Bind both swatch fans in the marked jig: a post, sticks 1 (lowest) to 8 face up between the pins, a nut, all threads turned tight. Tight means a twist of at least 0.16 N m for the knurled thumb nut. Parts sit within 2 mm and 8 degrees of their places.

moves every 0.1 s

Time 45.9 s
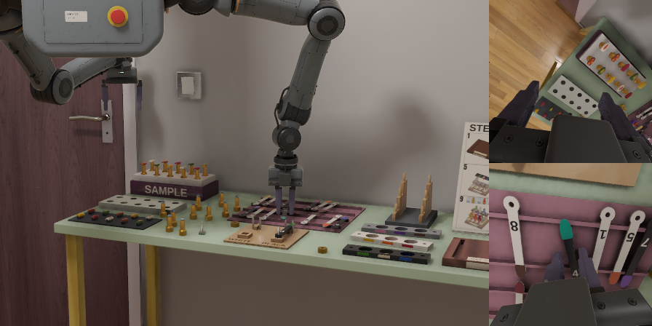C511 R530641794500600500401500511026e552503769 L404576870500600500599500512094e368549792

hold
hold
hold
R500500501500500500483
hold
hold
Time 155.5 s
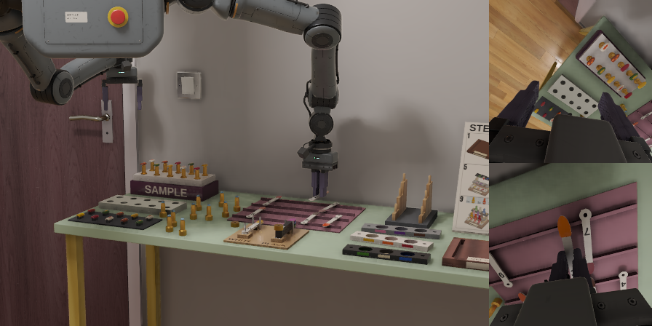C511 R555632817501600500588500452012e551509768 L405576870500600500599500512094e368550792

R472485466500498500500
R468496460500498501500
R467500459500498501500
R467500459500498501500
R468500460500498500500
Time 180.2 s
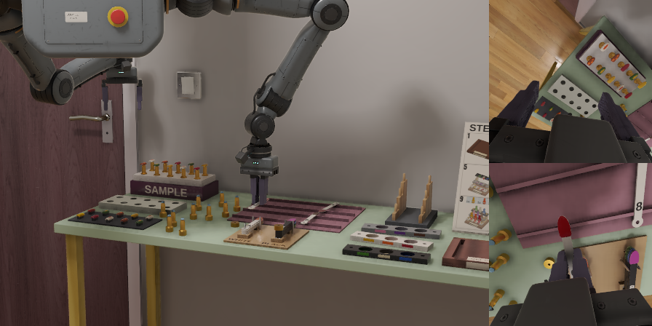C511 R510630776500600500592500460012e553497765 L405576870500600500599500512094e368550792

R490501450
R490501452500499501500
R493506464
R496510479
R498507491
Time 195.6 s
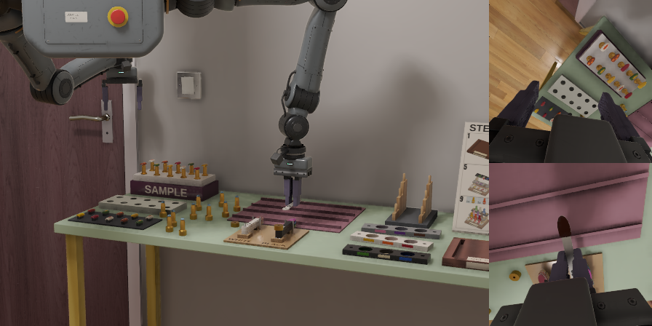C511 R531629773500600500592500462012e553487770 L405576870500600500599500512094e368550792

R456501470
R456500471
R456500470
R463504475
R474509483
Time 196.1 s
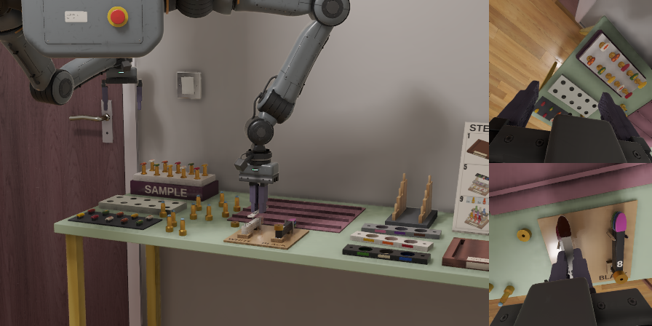C511 R509631758500600500592500462012e554496763 L404576869500600500599500512094e368550792

R486509491499500500500
R495505496
hold
hold
R501501500
R500504499501501500500
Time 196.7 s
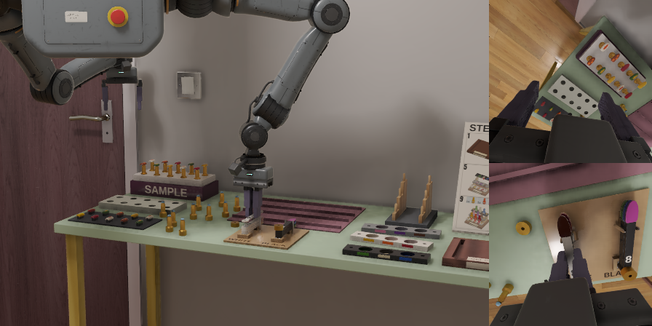C511 R506633756500600499592499462012e553501760 L405576870500600500599500512094e368550792

R500505499
R500505499
R500506501
R500505501
R500503500
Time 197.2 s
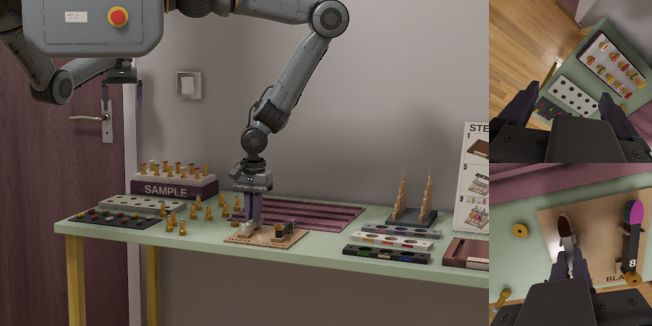C511 R506636756500600500592500461012e553503758 L404576869500600500599500512094e368550792

hold
hold
R500500500500500500522
hold
hold
hold
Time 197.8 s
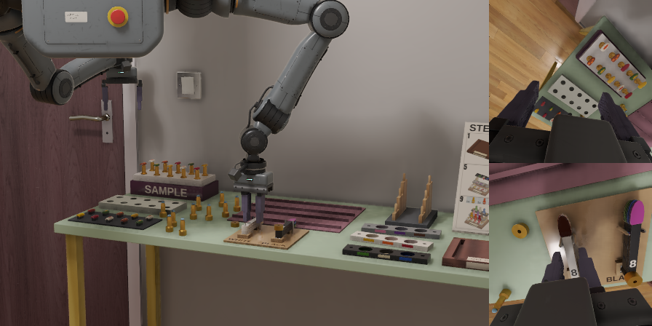C511 R506636756500600500592500461033e553504758 L404576870500600500599500512094e368550792

hold
hold
R500497500
R500490500
R498487503500489500500
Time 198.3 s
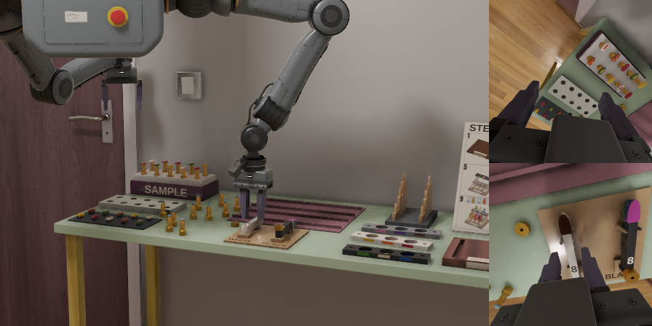C511 R506633756500600500593500463034e553502759 L404576869500600500599500512094e368550792

R495488508500471500500
R491492513500458500500
R490496517500454500500
R488499518500453500500
R488500518500453500500
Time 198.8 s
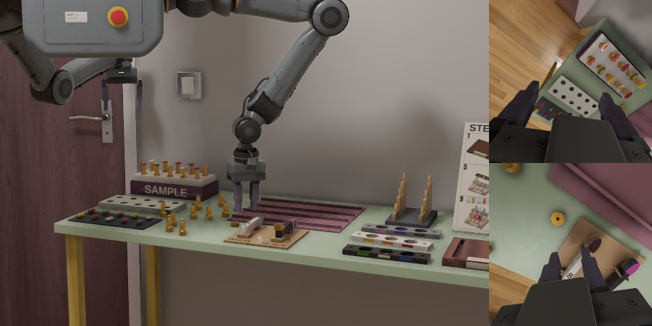C511 R502630764500600500594500534034e553501761 L405576870500600500599500512094e368550792

R488500518500453500500
R488501518500453500500
R489504517500454500500
R490509516500456500500
R493514512500467500500
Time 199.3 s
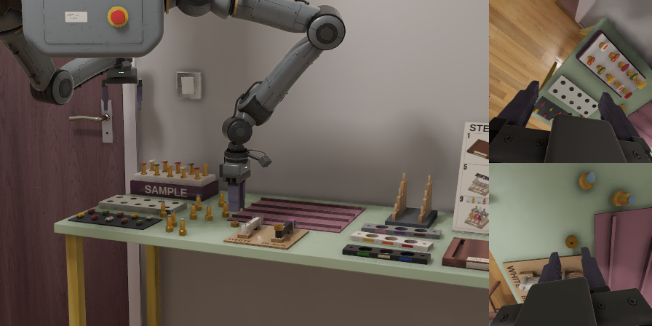C511 R495633774500600500526500596034e552509761 L405576870500600500599500512094e368550792

R496518506500485500500
R498515501500496500500
hold
hold
hold
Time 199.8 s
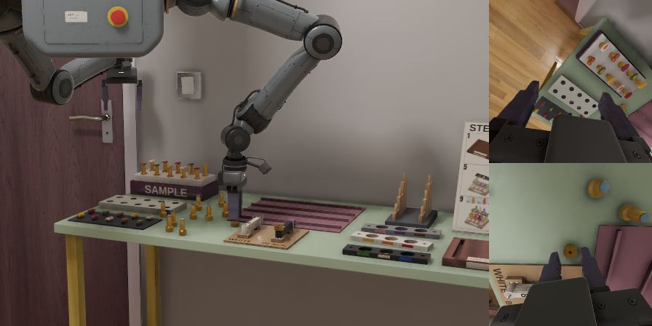C511 R494638775500600500518500598034e550515759 L405576870500600500599500512094e368550792

R500500500
R500504500
R500510500
R499513500
R499512500
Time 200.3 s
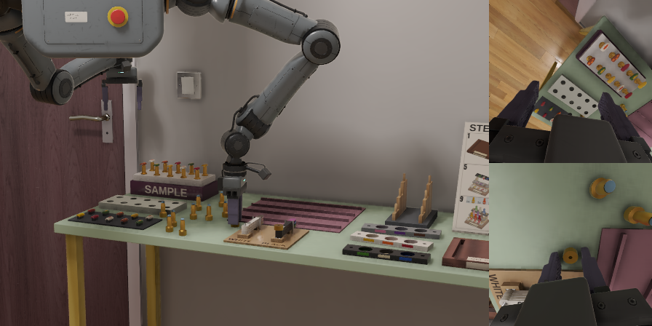C511 R494642775500600500519500598034e549518758 L405576869500600500599500512094e368550792

R500508500
hold
hold
hold
R500500500500500500466
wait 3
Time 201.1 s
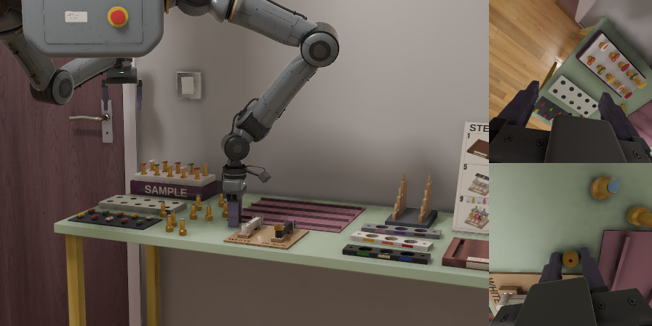C511 R494644775500600500519500598025e548520758 L404576870500600500599500512094e368550792

hold
hold
R500494500
R500482500
R501474499500491500500
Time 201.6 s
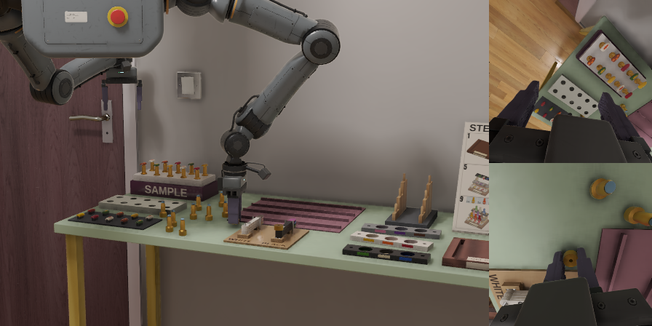C511 R494642775500600500519500598022e549517759 L404576869500600500599500512094e368550792

R502472496500475500500
R502475491500461500500
R503483486500452500500
R504491482500448500500
R504497480500446500500
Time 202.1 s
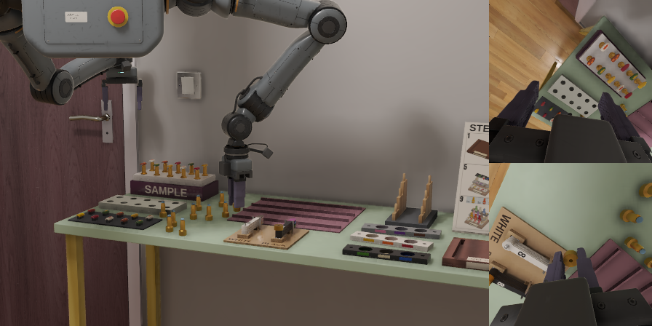C511 R495629769500600499446501584022e552505762 L405576870500600500599500512094e368550792

R504499480501446500500
R505500479501446500500
R505500479500446499500
R505500479500446499500
R504500479500446500500
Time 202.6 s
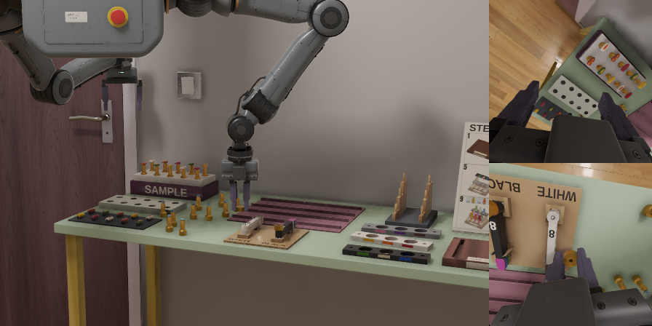C511 R498629759501600500400501507022e553502761 L405576870500600500599500512094e368550792

R505500479500445500500
R505501480500445500500
R504501480500446500500
R504503481501454500500
R503508484501467500500
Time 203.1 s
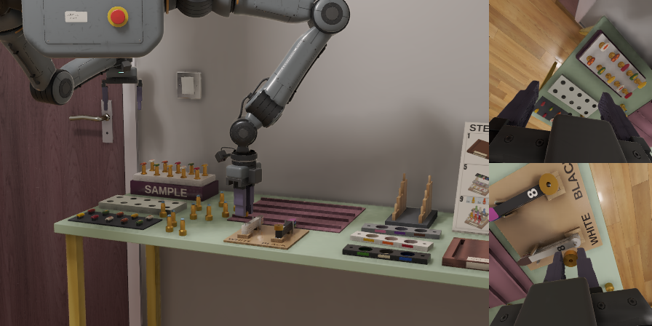C511 R501629746500600501449501414022e553502758 L404576870500600500599500512094e368550792

R502509490500481500500
hold
R500501500500498500500
hold
hold
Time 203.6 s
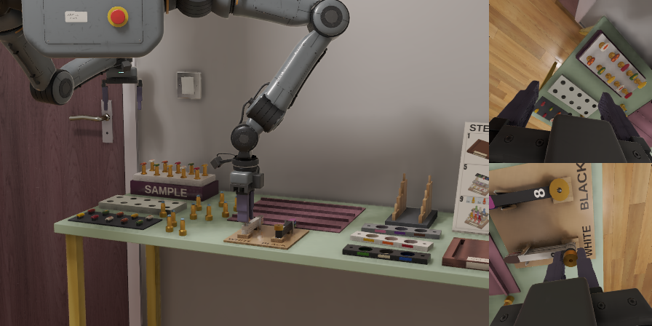C511 R501632743500600501465501407022e553505757 L405576870500600500599500512094e368550792

R500501500499500500500
R500502500
R500503501
R500504501
R501505500
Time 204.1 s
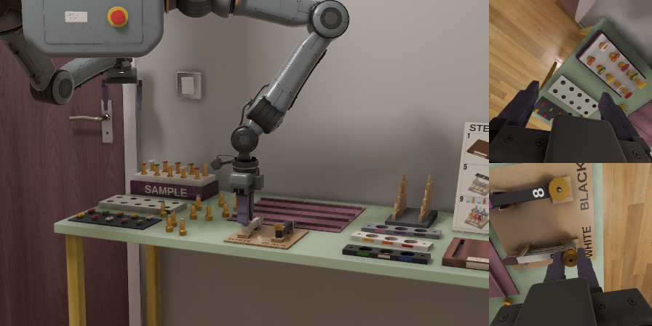C511 R501633744500600500465500407022e553506757 L404576869500600500599500512094e368550792

R501504500
R500502500
hold
hold
R500502500500522500500
R500502500500543500500
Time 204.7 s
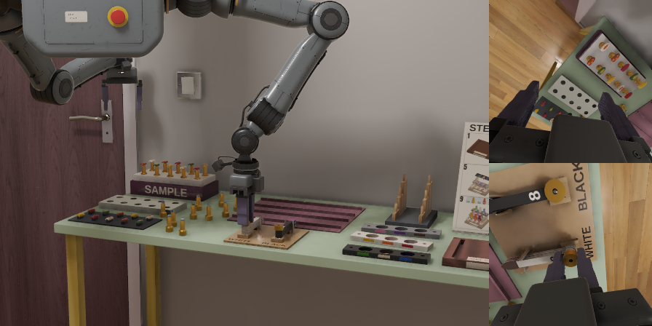C511 R501634743500600500452500412022e553506756 L405576869500600500599500512094e368550792

R500501501500550500500
R500501501500550500500
R500501501500550499500
R500501501500551499500
R500501501501551500500
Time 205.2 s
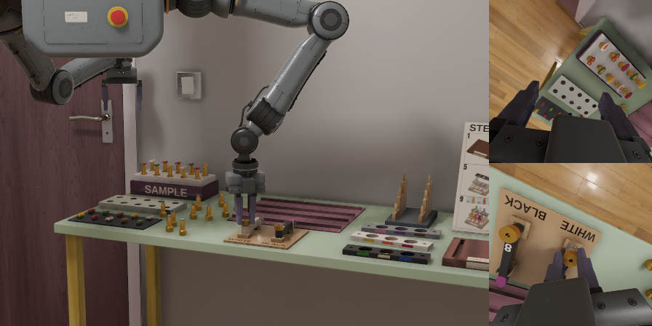C511 R501634743500600499402500479022e553506756 L404576869500600500599500512094e368550792

R500502501501551500500
R501501501500551500500
R501501501500551500500
R501501501501551499500
R501501501501550499500
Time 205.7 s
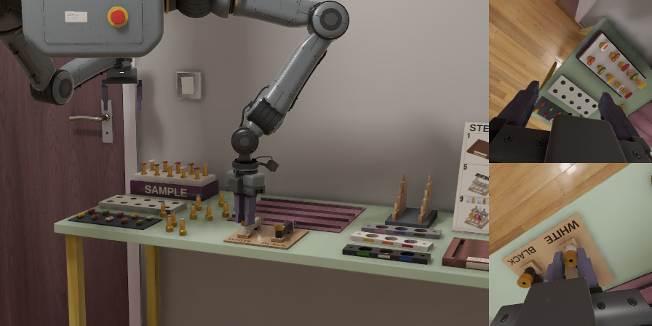C511 R501634743500600500434500575022e553506755 L404576869500600500599500512094e368550792

R501501501500550499500
R501501501500551500500
R501501501500551500500
R501501500500551499500
R501501500500550499500
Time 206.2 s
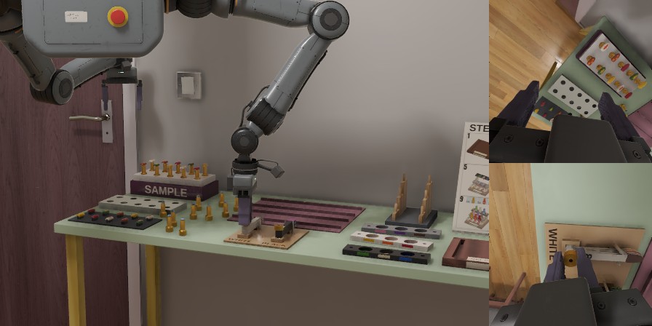C511 R501634744500600500515501599022e553506754 L404576869500600500599500512094e368550792

R501501500500550500500
R501501500500551500500
R501501500500551499500
R501501500500550499500
R501501499500550500500
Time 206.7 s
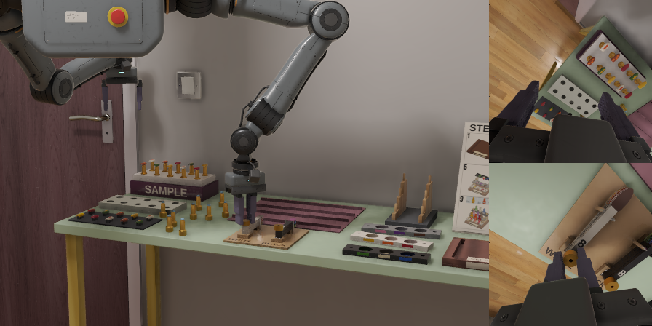C511 R501634744500600500590500544022e553506753 L404576870500600500599500512094e368550792

R501501499500551500500
R501501499500551500500
R500501499500550500500
R500501499500550500500
R500501499500551500500
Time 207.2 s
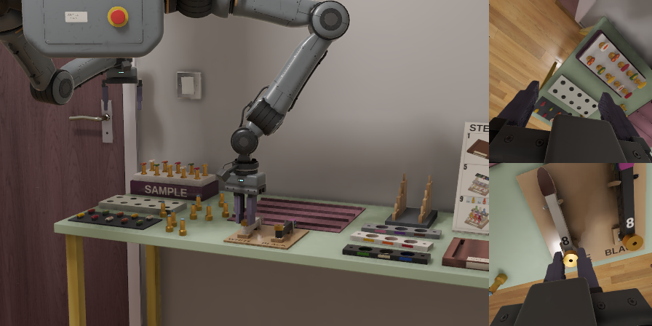C511 R501634744500600500587500451022e553506752 L405576870500600500599500512094e368550792

R500501500500551500500
R500501500500550500500
R500501500500547500500
R500501500500529500500
R500501500500510500500
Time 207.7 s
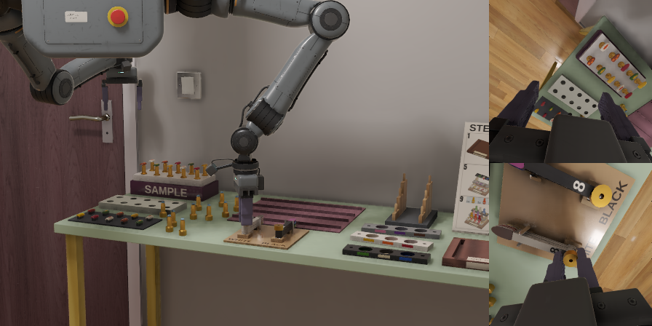C511 R501634744500600500514500401022e553505752 L405576869500600500599500512094e368550792

hold
hold
R500501500500500500512
hold
hold
hold
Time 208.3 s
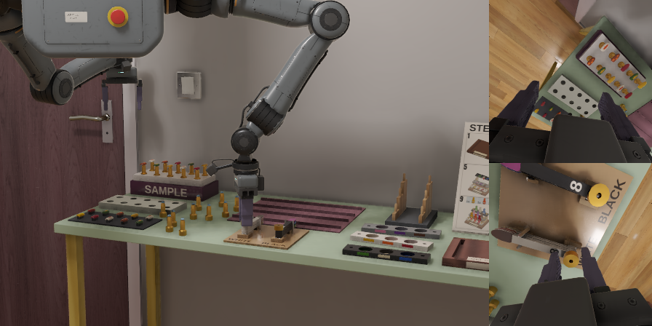C511 R501634744500600500513500401034e553506751 L404576870500600500599500512094e368550792

R499500500500496500500
R500500500500478500500
R500500500500460500500
R500500500500452500500
R500500500500450500500
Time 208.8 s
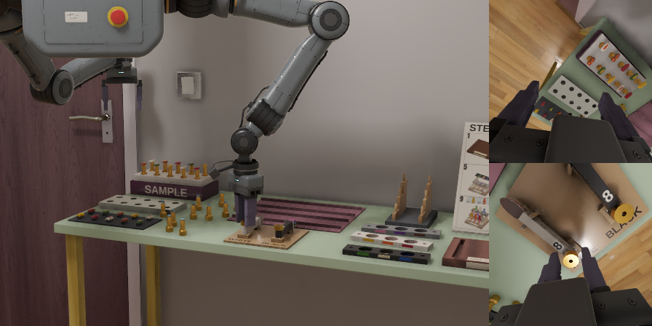C511 R501634744500600500560500420034e553506752 L405576870500600500599500512094e368550792

R500500500500449500500
R500500500500449500500
R500500500500450500500
R500500500500450500500
R500500500500450499500
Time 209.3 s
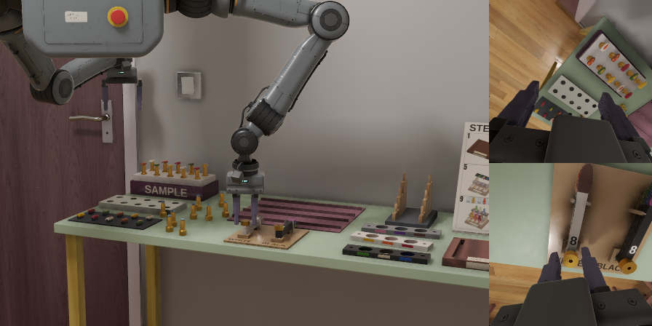C511 R501634744500600500600500505034e553506753 L404576870500600500599500512094e368550792

R500500499500450499500
R500500500500449500500
R500500500499449500500
R500500500499450500500
R500500500500450500500
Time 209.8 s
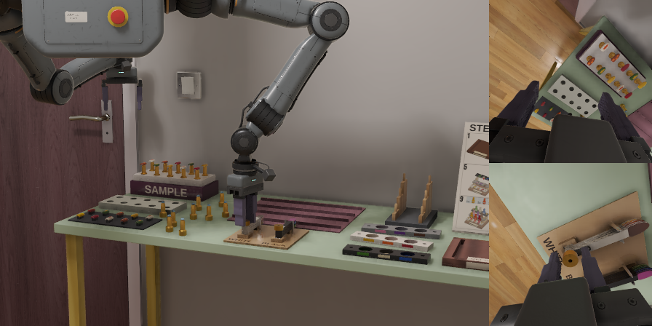C511 R501634744500600500560500580034e553506754 L405576870500600500599500512094e368550792

R500500500500450500500
R500500500500450500500
R500500500500449500500
R500500500500449500500
R500500501500450500500
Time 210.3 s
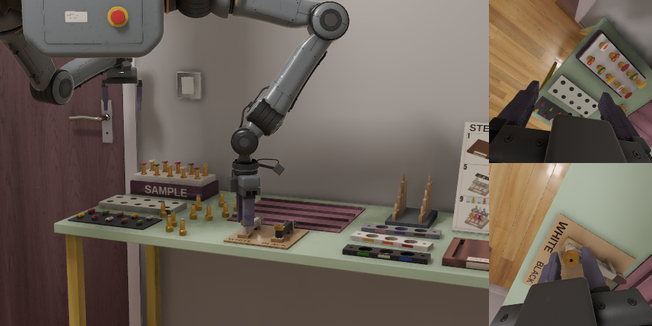C511 R501634744500600500459500591034e553506755 L404576869500600500599500512094e368550792

R500500500500450500500
R500500499500450500500
R500500500500450500500
R500500500500450500500
R500500500500450500500
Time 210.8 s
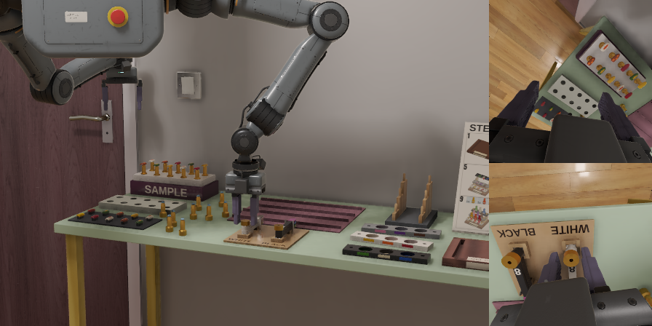C511 R501634743500600500402500518034e553506755 L404576870500600500599500512094e368550792

R500500500500449500500
R500500500500449500500
R500500500500450500500
R500500500500450500500
R500500500500450500500
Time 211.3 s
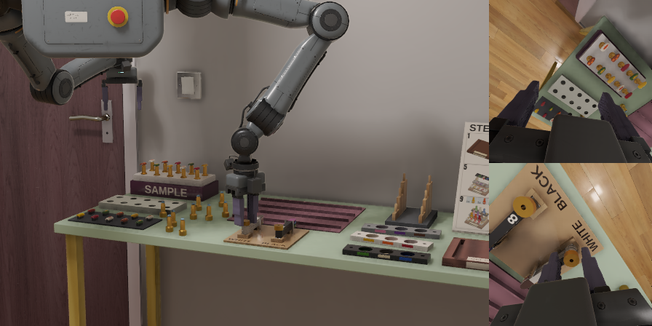C511 R501634744500600500430500428034e553506756 L404576870500600500599500512094e368550792

R500500500500453500500
R500500500500471500500
hold
R499500500500499500500
hold
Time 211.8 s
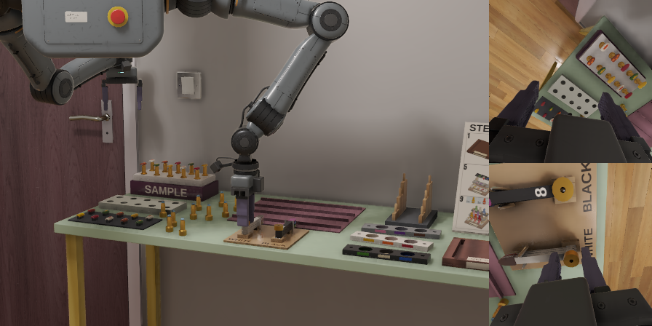C511 R501634744500600500469500405034e553506756 L405576870500600500599500512094e368550792

R500500500500500500466
hold
hold
hold
hold
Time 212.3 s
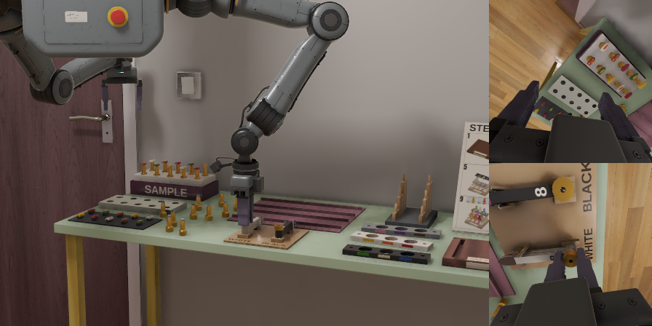C511 R501634744500600500469500405021e553506756 L404576870500600500599500512094e368550792

hold
R500500500500504500500
R500500500500522500500
R500500500500540500500
R500500500500548500500
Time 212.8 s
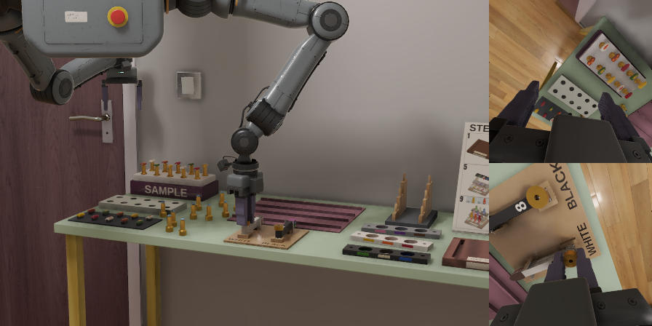C511 R501634743500600500433500426021e553506756 L404576869500600500599500512094e368550792

R500500500500551500500
R500500500500551500500
R500500501500550500500
R500500501500550500500
R500500501501551500500
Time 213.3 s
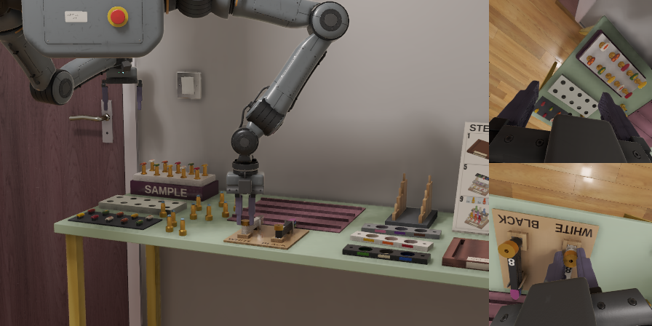C511 R501634743500600499401500514021e553506756 L404576869500600500599500512094e368550792

R500500501501551500500
R500500501500550500500
R500500501500550499500
R501500501501550499500
R501500501501550500500
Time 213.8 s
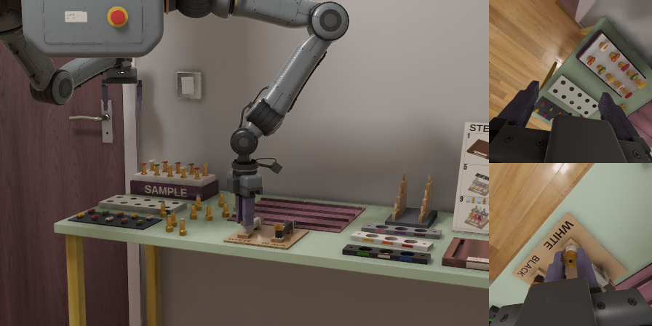C511 R501634743500600500456500590021e553506755 L404576869500600500599500512094e368550792

R501500501500551500500
R501500501500551500500
R501500501501550499500
R501500501501550499500
R502500501500551500500
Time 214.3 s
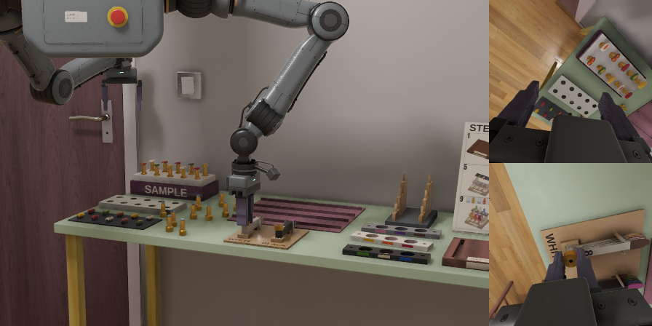C511 R501634743500600500550500587021e553506754 L404576869500600500599500512094e368550792

R502500501500551500500
R502500500500550499500
R501500500500550499500
R501500500500550500500
R501500500500550500500
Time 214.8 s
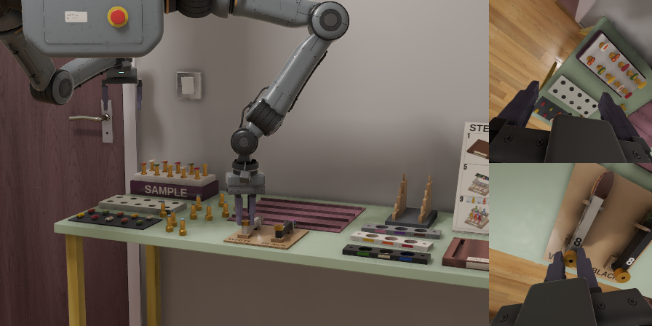C511 R501634744500600500600500508021e553506753 L404576870500600500599500512094e368550792

R501500500500550499500
R501500500500550499500
R501500499500551500500
R501500499500551500500
R501500499500550500500
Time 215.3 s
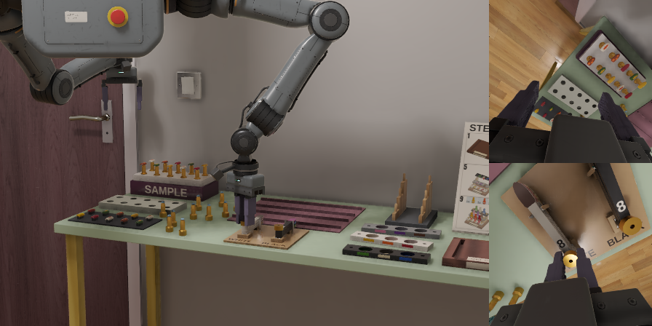C511 R501634744500600500563500422021e553506752 L404576870500600500599500512094e368550792

R501500499500550500500
R501500499500547500500
R500500500500529499500
hold
R500500500500501500500
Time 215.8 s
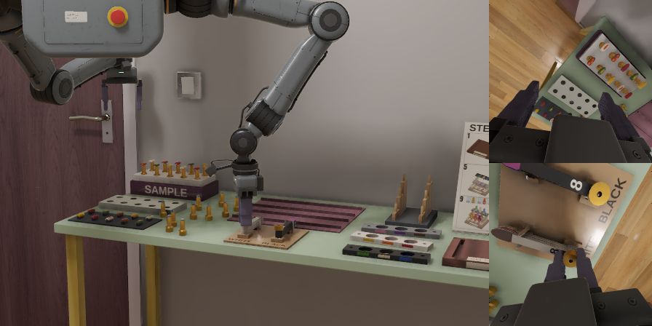C511 R501634744501600500513500401021e553506751 L404576870500600500599500512094e368550792

hold
hold
R501500500500500500513
hold
hold
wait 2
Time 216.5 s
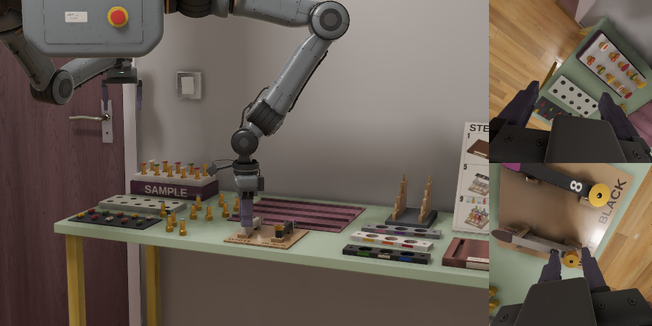C511 R501634744500600500513500401034e553506751 L405576870500600500599500512094e368550792

R499500500
R499500500500497500500
R500500500500479500500
R500500500500459500500
R500500500500451500500
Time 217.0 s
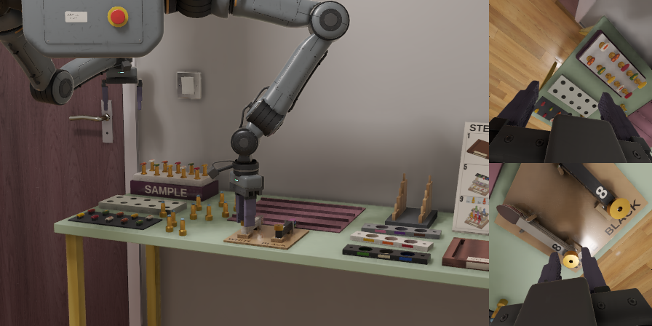C511 R501634744500600500544500410034e553506751 L405576870500600500599500512094e368550792

R500500500499450499500
R500500500499450499500
R499500500500449500500
R500500500500449500500
R500500500500450500500
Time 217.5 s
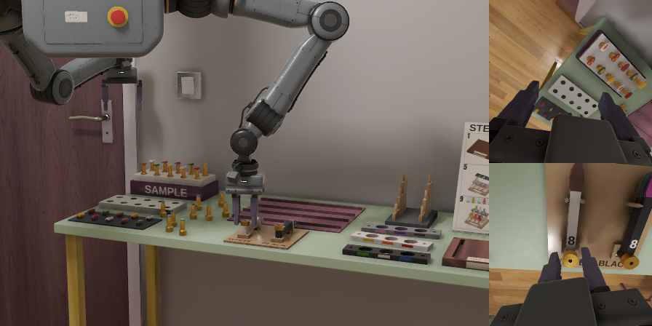C511 R501634744501600500600499495034e553506752 L404576869500600500599500512094e368550792

R500500500500450500500
R500500500499450500500
R500500500499450500500
R500500500500450500500
R500500499500449500500
